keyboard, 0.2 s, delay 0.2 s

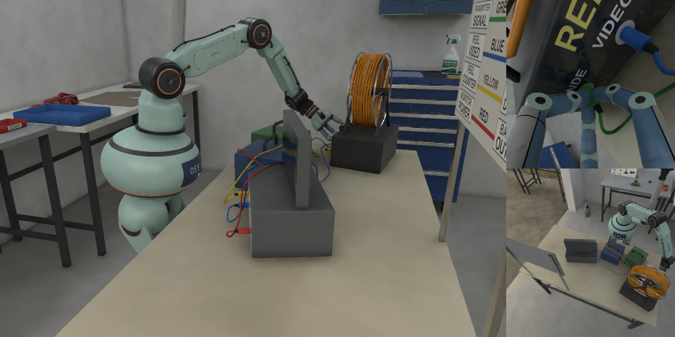R 361 441 1576, 73 58 -36, -51 82 27, 7, tips 0 -9 142, 12 5 143, -12 4 143. Base. Camera 493, 0 34 94, 100 0 0

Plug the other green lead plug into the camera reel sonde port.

> a1 w1 z6 thumb 0 -1 0 index 1 2 0 middle -2 1 0
